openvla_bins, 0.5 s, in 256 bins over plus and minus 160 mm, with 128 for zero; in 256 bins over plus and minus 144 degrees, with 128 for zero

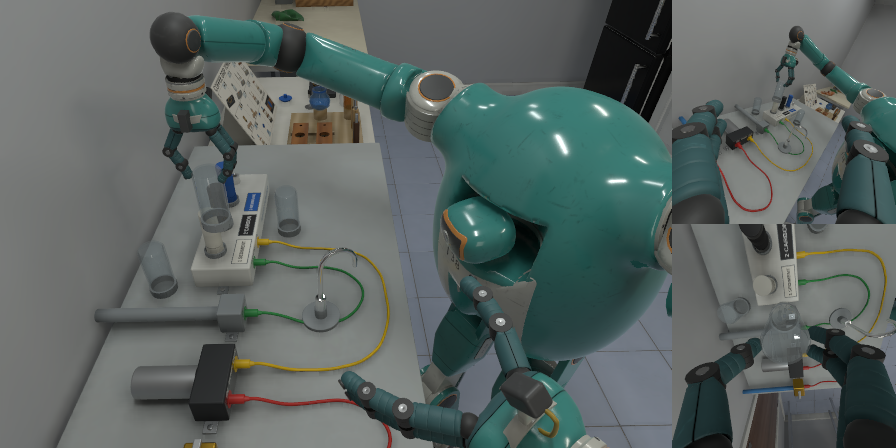R -237 -95 838, 1 78 62, 100 2 -5, 49, tips 0 -33 145, 12 34 146, -12 33 146. L 76 105 426, -58 -45 68, 77 -57 29, 126, tips 0 75 145, 12 -74 147, -12 -74 147. Base. Camera 1554, -2 -78 -63

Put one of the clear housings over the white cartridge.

102 103 163 128 105 110 69 128 128 128 128 128 128 128 128 128 128 128 128 128 128 128 255 128 128 128 128 128 128 128 128 128 128 128 128
